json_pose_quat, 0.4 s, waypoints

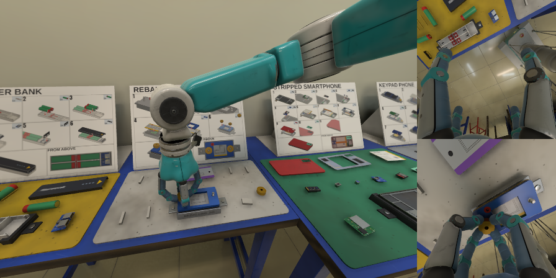R 399 -96 45, 0 0 -100, -100 9 0, 17, tips 0 -15 122, 16 0 122, 0 16 122, -15 0 122. L 405 273 269, 0 0 -100, 0 -100 0, 126, tips 0 73 123, 73 0 123, 0 -73 123, -73 0 123. Base. Camera 158 -42 314, 79 -41 -45, -46 -89 0
{"right": {"position": [0.399, -0.096, 0.045], "rotation": [0.001, 0.674, -0.738, 0.002], "gripper": 0.017, "thumb": [0.000, -0.015, 0.122], "index": [0.016, 0.000, 0.122], "middle": [0.000, 0.016, 0.122], "ring": [-0.015, 0.000, 0.122]}, "left": {"position": [0.405, 0.273, 0.269], "rotation": [0.000, 1.000, 0.000, -0.001], "gripper": 0.126, "thumb": [0.000, 0.073, 0.123], "index": [0.073, 0.000, 0.123], "middle": [0.000, -0.073, 0.123], "ring": [-0.073, 0.000, 0.123]}, "base": [0.000, 0.000, 0.000]}

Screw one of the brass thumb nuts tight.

{"right": {"position": [0.399, -0.097, 0.045], "rotation": [0.001, 0.288, -0.958, 0.005], "gripper": 0.003, "thumb": [0.000, 0.012, 0.103], "index": [-0.020, 0.000, 0.093], "middle": [0.000, -0.020, 0.093], "ring": [0.021, 0.000, 0.093]}, "left": {"position": [0.405, 0.273, 0.270]}}
